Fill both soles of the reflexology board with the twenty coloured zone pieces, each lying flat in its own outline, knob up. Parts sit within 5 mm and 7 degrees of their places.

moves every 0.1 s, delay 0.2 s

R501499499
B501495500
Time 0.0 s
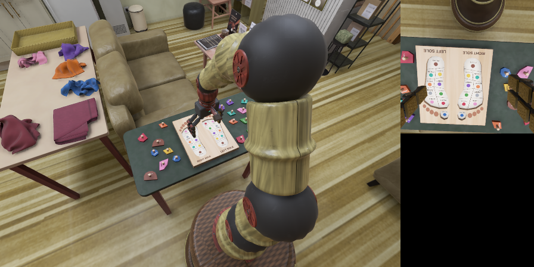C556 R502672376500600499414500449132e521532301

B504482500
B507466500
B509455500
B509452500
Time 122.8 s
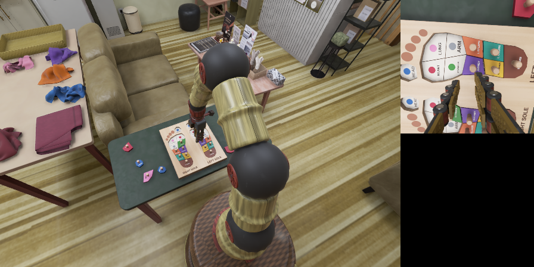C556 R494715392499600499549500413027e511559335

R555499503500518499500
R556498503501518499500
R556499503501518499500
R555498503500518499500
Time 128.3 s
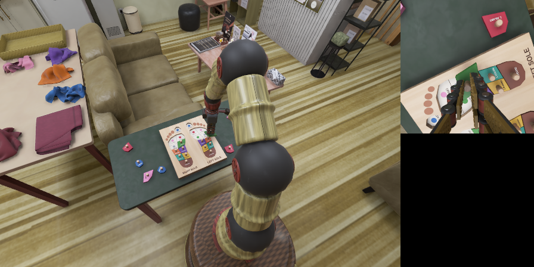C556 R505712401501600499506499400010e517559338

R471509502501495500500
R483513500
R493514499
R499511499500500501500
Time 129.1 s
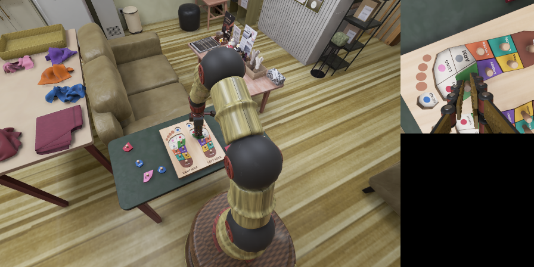C556 R492720402500600499513499401010e509566342

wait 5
R501499499
R501500499
R500502499
R500503499
R500504498
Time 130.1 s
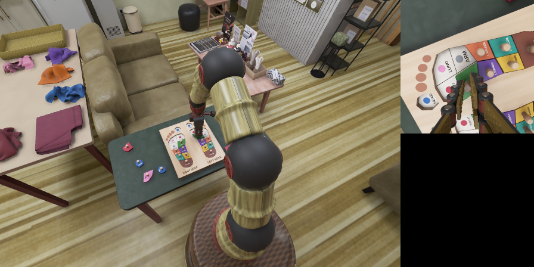C556 R492720402500600500513500401010e509566342

R500504498
R500504498
R500503498
R500502499
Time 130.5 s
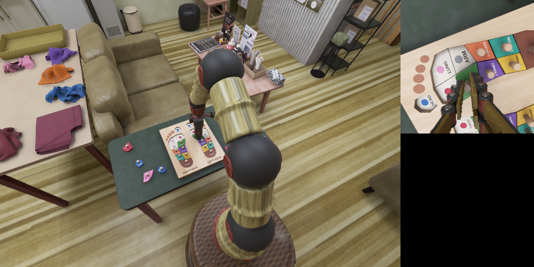C556 R492722402500600500513499401010e509567343

R500500499
R500499499500500500510
hold
hold
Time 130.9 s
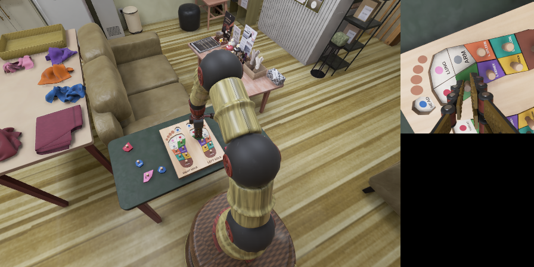C556 R492724402501600499513499401010e508568343

hold
hold
hold
hold
hold
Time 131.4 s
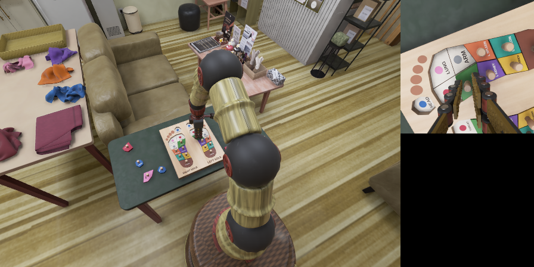C556 R492724402501600499513499401021e508568343

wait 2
R501492499
R501486499
R502480500
R505479500500501500507
R514483504500503500500
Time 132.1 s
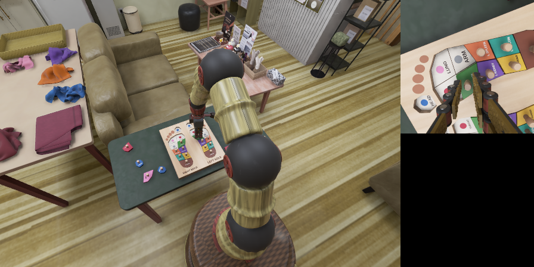C556 R492721402500600500513500401020e509565341

R526491507500505500500
R540498511500508500500
R549499515500510500500
R554499516500511500500
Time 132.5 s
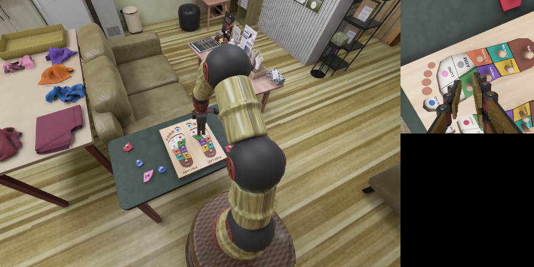C556 R500715404500600500508500400024e515563342

R554498516500511500500
R554498516500512500500
R553498516500512499500
R553498516500511499500
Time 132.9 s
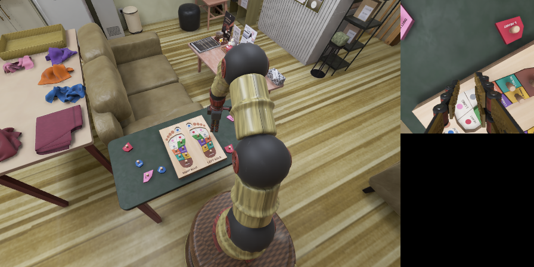C556 R521716411499600499492499400027e527565345

R553498516501511499500
R554498516501511499500
R553498516501511499500
R551500515500511499500
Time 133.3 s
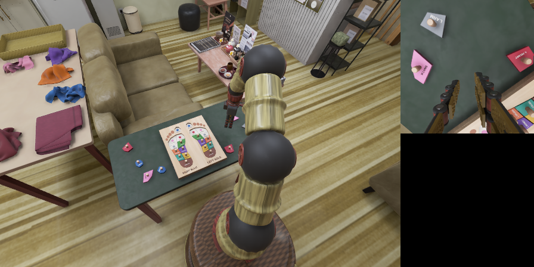C556 R541716418499600499478499403027e536568348

R547503514500511499500
R538505511500508499500
R526507507501506499500
R513506502
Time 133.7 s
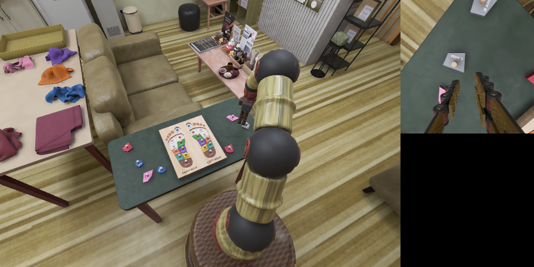C556 R564717426499600499461499408027e549575352

R504504500
hold
hold
hold
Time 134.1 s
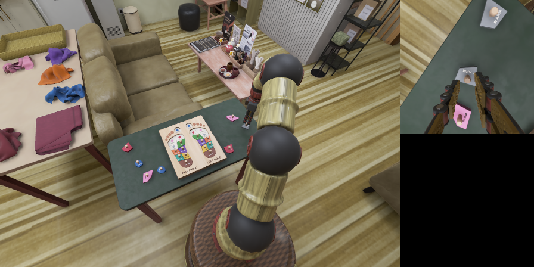C556 R569720427500600499457499410027e551577353

hold
R500505499
R500512499
R499517498
R499516499500500500493
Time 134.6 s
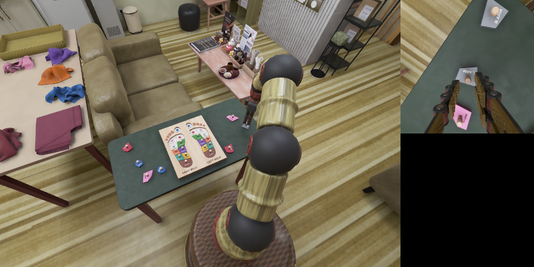C556 R569722428500600500458500409027e551579355

R499512498
R500507499
hold
hold
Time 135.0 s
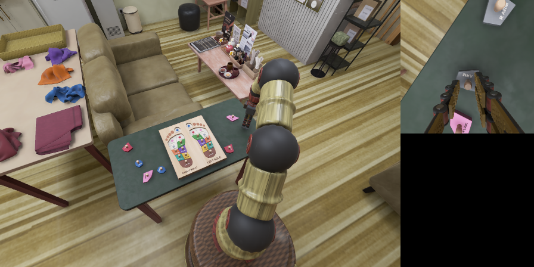C556 R569728427500600499458499409027e551583356

hold
R500498498500500500486
hold
R500499499
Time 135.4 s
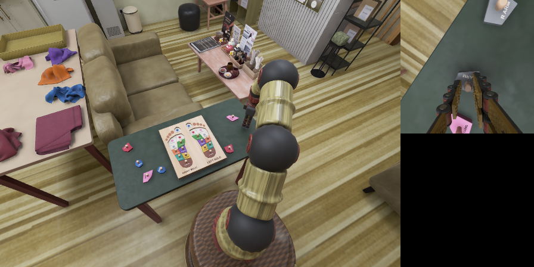C556 R569729427500600500458500409019e551583356

hold
hold
hold
hold
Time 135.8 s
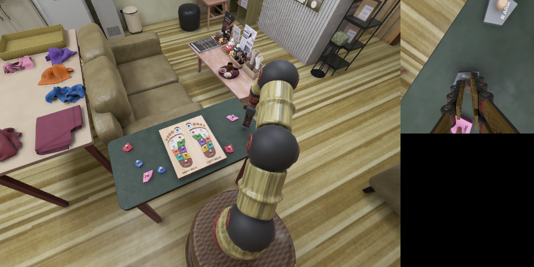C556 R569729427500600500458500409011e552584357

hold
hold
hold
R494492497500501500500
R488485495500502500500
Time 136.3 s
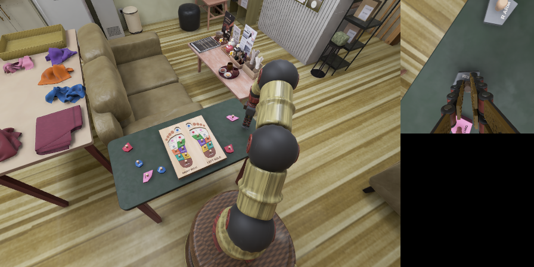C556 R569729428500600500458500409010e552584357

R478474492500504500500
R468469488500505500500
R461466488500506500500
R457470487500507500500
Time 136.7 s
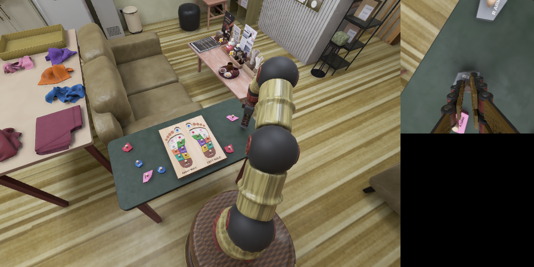C556 R564724425500600500455500411010e548579354

R456479487499507500500
R456488486499507501500
R457495486499507501500
R457497486500507501500
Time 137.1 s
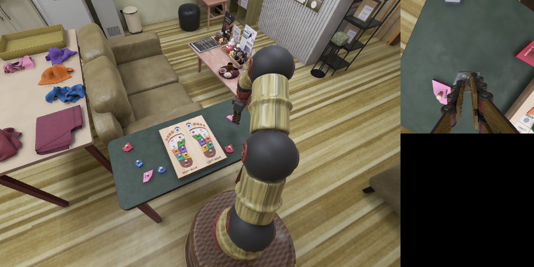C556 R545712420501600500446500416010e537566347

R456498486500507500500
R456498485500507500500
R456499485500507501500
R457500485500507501500
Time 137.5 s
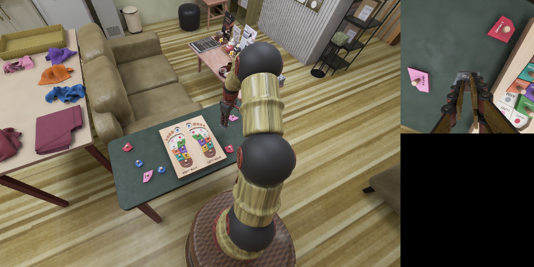C556 R527712415501600500437500422010e527563344

R458504487500507501500
R461509488500506501500
R469513490500505501500
R479514492500503501500
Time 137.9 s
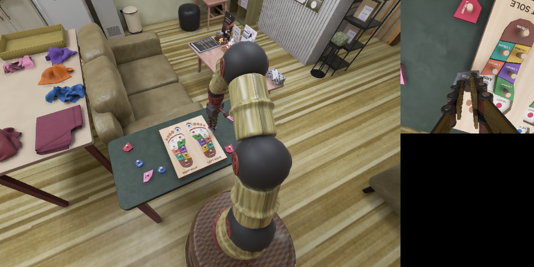C556 R512713410501600500430500428010e520563342

R489512495
R496508498500501500500
hold
hold
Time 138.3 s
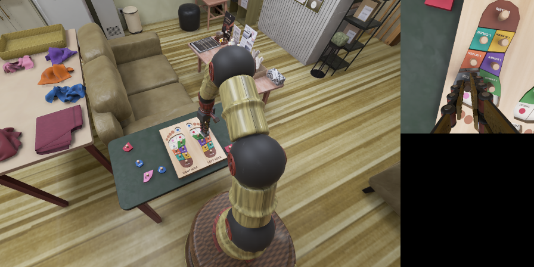C556 R503719407500600499427500432010e515566343

hold
hold
R500499498
R500500498
R500501498
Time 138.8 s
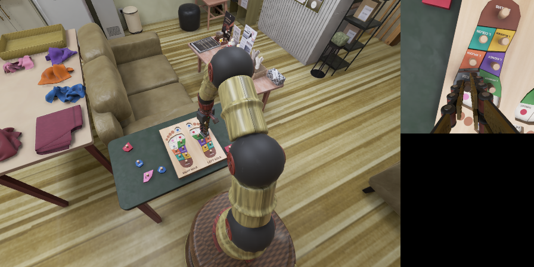C556 R502720407501600499426500432010e515567344

R500502499
R500503499
R500504499
R500504499
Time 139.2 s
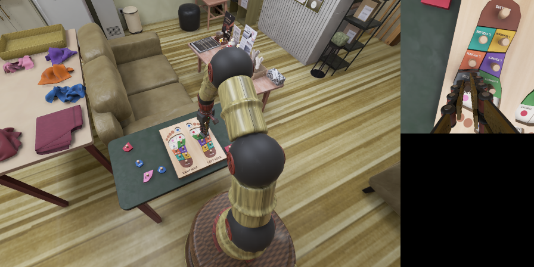C556 R502721407501600499426500432010e514568345

R501503498
R501502498
R500501498
R500500499500500500510
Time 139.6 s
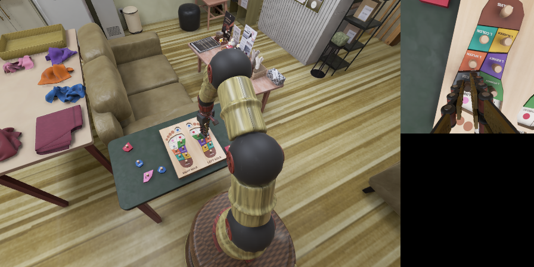C556 R503723406501600499426500432010e515569345

hold
hold
hold
hold
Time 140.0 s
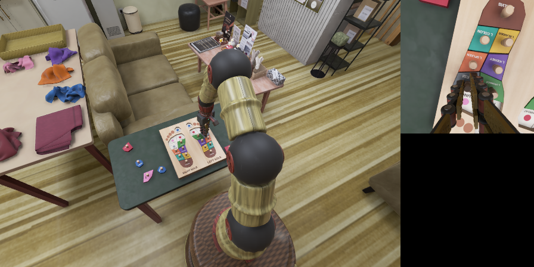C556 R503724406500600499426500432011e514569346

hold
hold
hold
R500492499
R500486499
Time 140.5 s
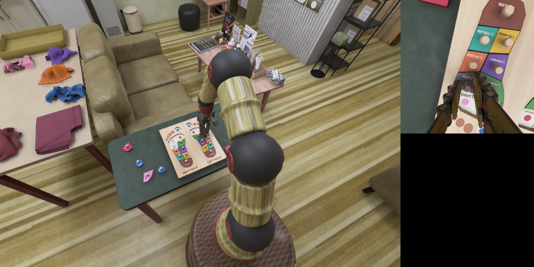C556 R503724406501600499426500432020e514569346

R501479499
R505478498500501500507
R514484498500502500500
R526492497500504500500
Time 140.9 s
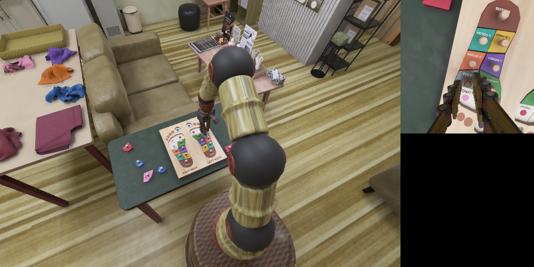C556 R504717406500600500426500433020e516565343

R539497496500506500500
R549498496500508500500
R554498496500509500500
R554498496500509500500
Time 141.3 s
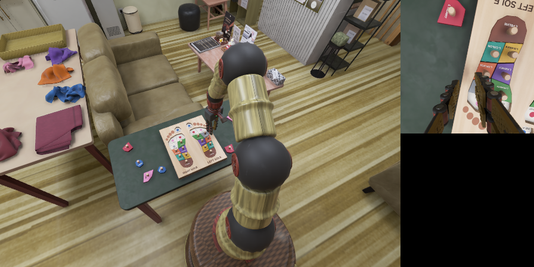C556 R518715405500600499421500439027e524563342

R554499496500509499500
R554499495500509499500
R553498495500509499500
R553498496500509499500
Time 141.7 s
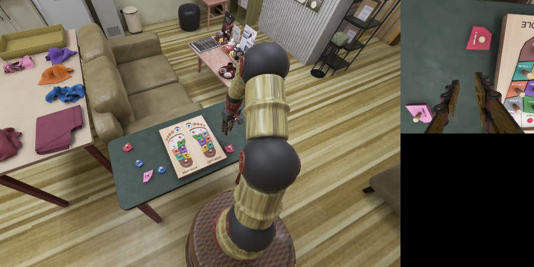C556 R538716405499600499414499448027e533562341

R554498496500509499500
R554498496500509499500
R554498496500509499500
R553499495500509499500
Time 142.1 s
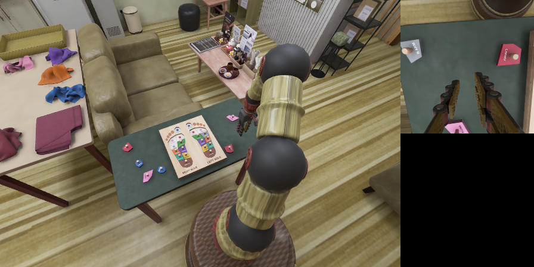C556 R560716403499600499408499460027e545563341

R552501495500509499500
R548502496500508499500
R538505496500506499500
R526507497501505499500
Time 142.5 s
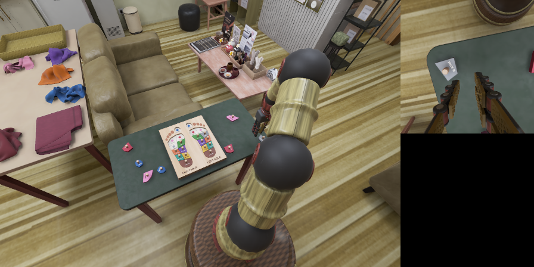C556 R584716402499600499404499474027e559566340

R513507498
R504504499
R500501499500500499500
hold
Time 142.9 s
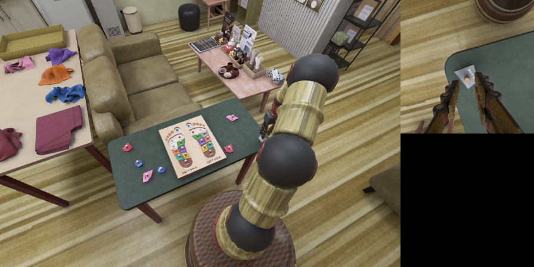C556 R591720402499600500402499478027e563569341

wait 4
R499498499
hold
hold
hold
R499505498
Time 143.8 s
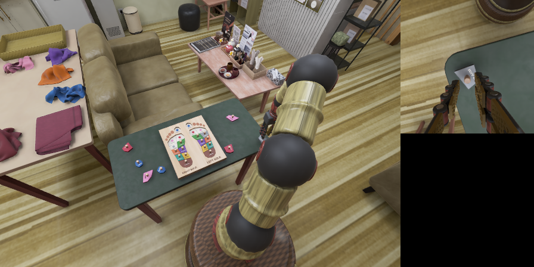C556 R591720402500600500402500478027e563569341

R500511498
R500516498
R500515500500500500493
R499512499
R499507498
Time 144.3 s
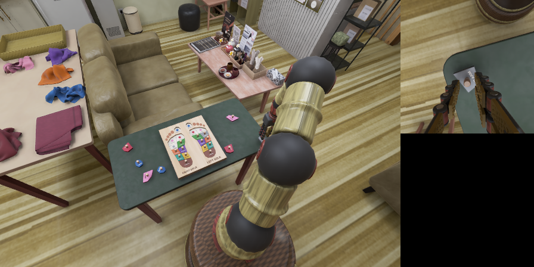C556 R591724402500600499402500478027e564572343

R500502498
hold
R500499499
R499499499500500500486
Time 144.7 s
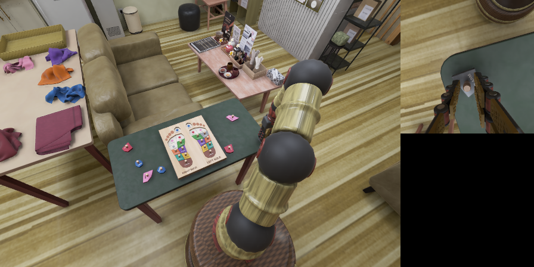C556 R591729402500600499402500478020e565575344

hold
hold
hold
hold
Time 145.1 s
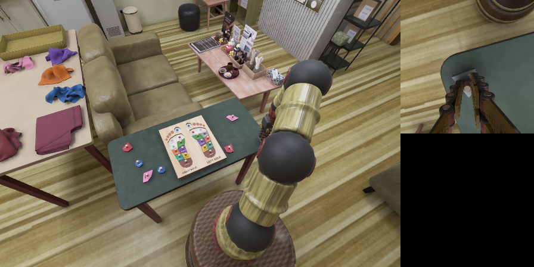C556 R591729402500600499402500478012e565575345

hold
hold
hold
hold
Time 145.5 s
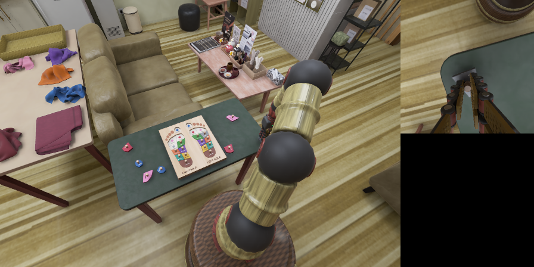C556 R591729402500600499402500478010e565575345

hold
R494492498501498500500
R486485497501496500500
R474475496500493499500
R462469494499491500500
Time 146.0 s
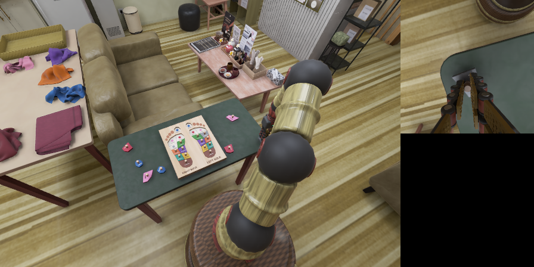C556 R590728401500600499403500477010e564575344

R454467494500489500500
R450470494500487501500
R449479493499486501500
R449488494499486501500
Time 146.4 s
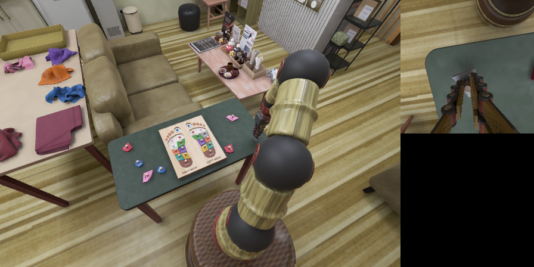C556 R574716400501600500407501463010e551562338

R448495494500487501500
R448497493500487501500
R448498492500486501500
R448498492500486501500
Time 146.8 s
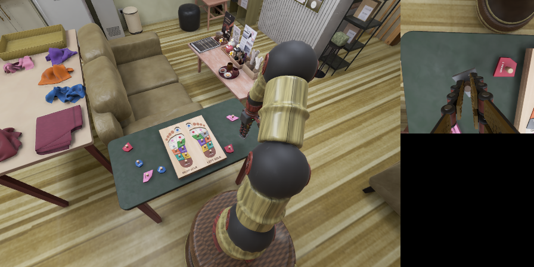C556 R553711397501600500416501446010e540557335

R448498493500486501500
R448499493500487501500
R448498494500487501500
R448498494500487501500
